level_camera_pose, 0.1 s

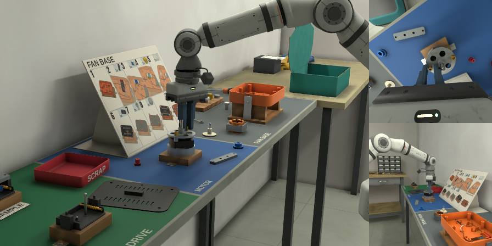R 14 410 1488, 0 100 0, -76 0 -66, 15. Camera 498, 1 26 97, 100 -2 0
R504603622500600500424500434015

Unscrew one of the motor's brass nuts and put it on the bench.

R504603622500600500402500479015
